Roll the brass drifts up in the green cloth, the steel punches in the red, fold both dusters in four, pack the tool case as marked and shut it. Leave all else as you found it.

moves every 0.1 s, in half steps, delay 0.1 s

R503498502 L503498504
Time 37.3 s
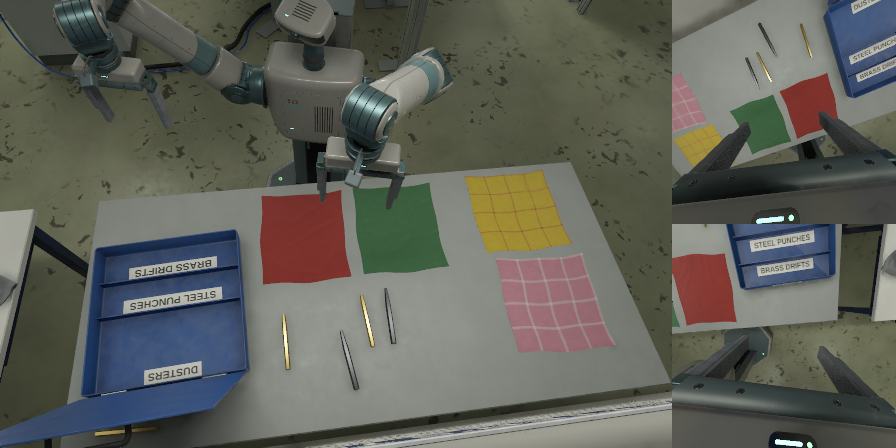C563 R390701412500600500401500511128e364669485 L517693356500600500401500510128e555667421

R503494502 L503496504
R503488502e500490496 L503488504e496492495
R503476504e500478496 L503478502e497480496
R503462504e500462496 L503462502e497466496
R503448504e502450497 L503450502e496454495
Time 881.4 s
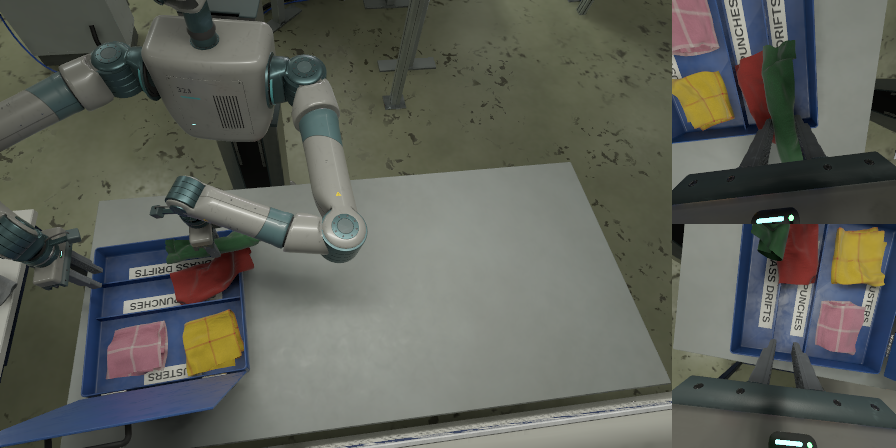C563 R356760333517598503518500402029e283704389 L426763358500600500480500598039e508707343

R474498490503500486500 L440502510
R475498488502500485504 L440502510
R474498490502500485500 L440504510499498502500
R474500490502500485503 L438504509
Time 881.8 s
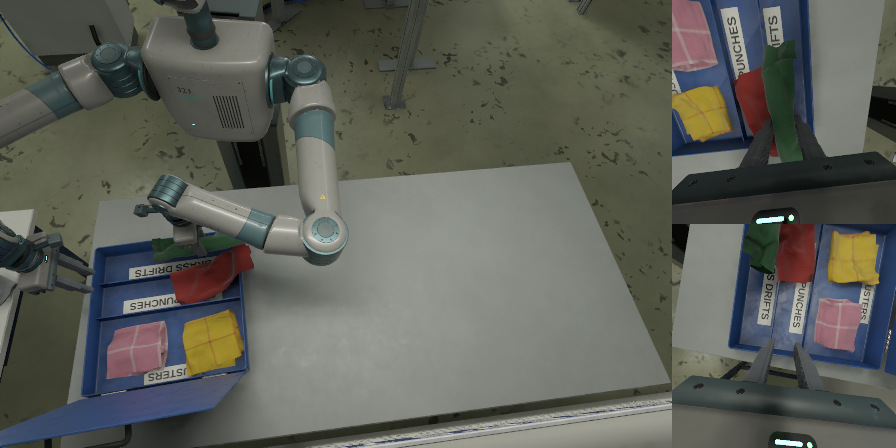C563 R352760331525597505519500402036e281705392 L416764360500600500480500598039e498708342

R474502490503502486500 L439504507
R478502490503502486505 L439506507
R480504491503502486500 L442506505
R485504494502500485505 L446508502
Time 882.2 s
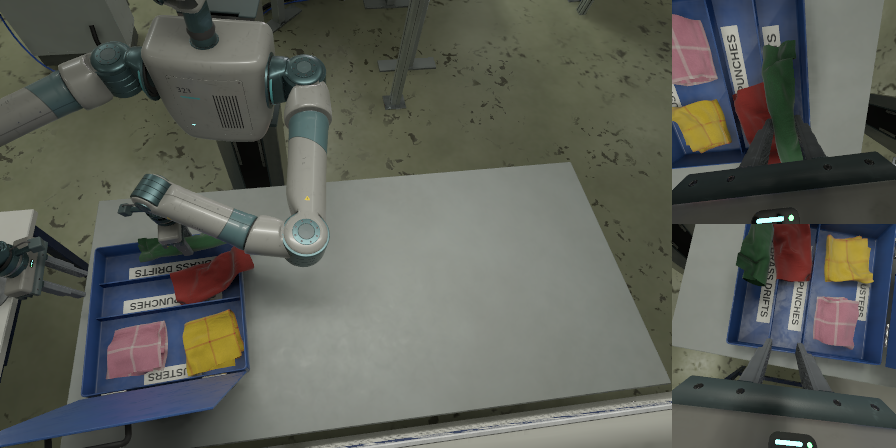C563 R348761329532594506518500402044e279707395 L407765360500600500479500598039e489708341

R486506497502500485500 L450510499
R489506499503500483506 L453510499
R491508500503500483500 L454512497
R492508498504500481506 L455512495500500500500
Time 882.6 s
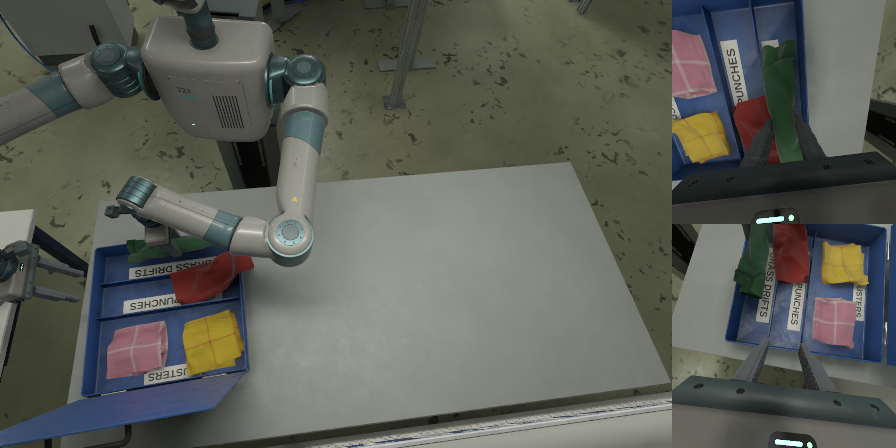C563 R346762328540591508518500402055e278709397 L399768360500600500479500598039e481710342

R491510500504500481500 L454512493
R493510501504500481505 L454512493
R493510501503500483500 L454514493
R493512501503500483506 L456514493
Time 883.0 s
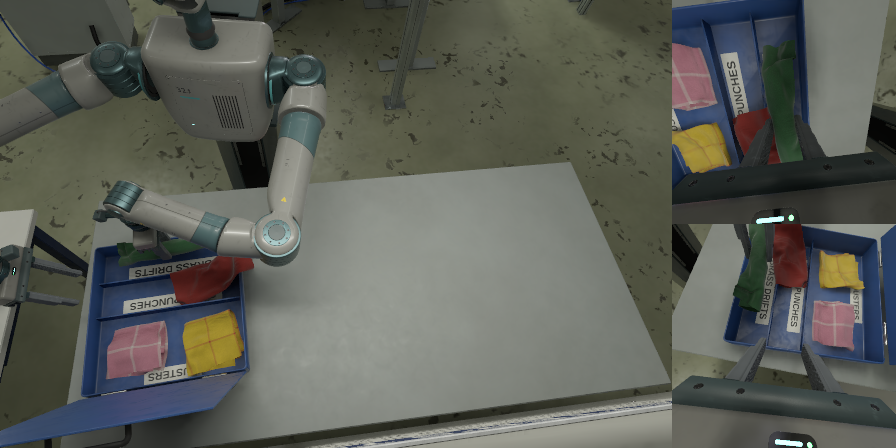C563 R344764328549587509518500402066e277712399 L391770358500600500479500598039e474711342

R495510502503500483500e497514510 L456514493
R493510501503500483505e499514506 L456514493
R493510501504500481500e500512504 L456514493
R493510501503500483503 L456512493
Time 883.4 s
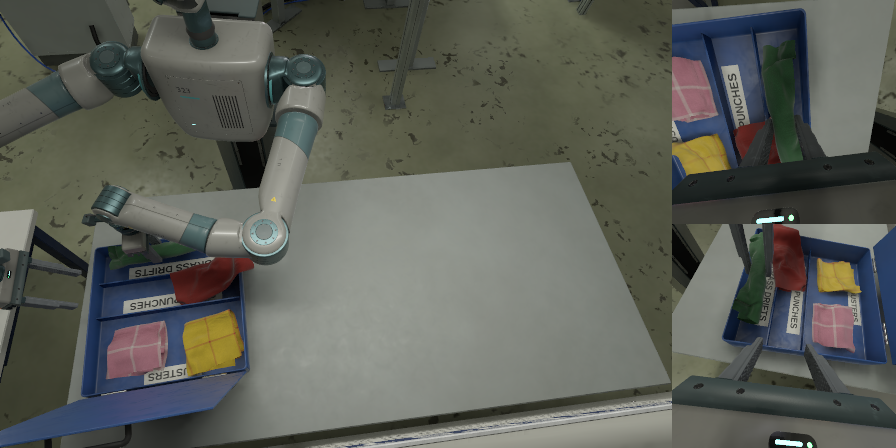C563 R343766328557582511518500402077e276714401 L384773357500600500479500598039e468712344

R496510500502500485500 L462510495
R497508501502500488500 L471506498
L484502500
L493498501
